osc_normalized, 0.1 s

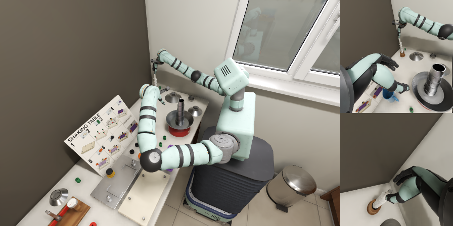R 723 -359 255, 21 16 -96, 61 -79 0, 38, tips 12 14 105, 18 64 106, 3 65 105. L 468 52 330, -31 -41 -86, -80 60 1, 53, tips 13 -6 105, 18 -72 106, 3 -72 106. Base. Camera 144 685 898, 28 -67 -69, -92 -39 0

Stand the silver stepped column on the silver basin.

[0.002, 0.000, -0.018, 0.000, 0.000, 0.000, 0.09, -0.001, 0.019, 0.000, -0.003, -0.022, 0.000, 0.004, -0.012, -0.001, 0.000, 0.000, 0.000, 0.000, 0.000, 0.000, -0.33, 0.000, 0.000, 0.000, 0.000, 0.000, 0.000, 0.000, 0.000, 0.000, 0.000, 0.000, 0.000]
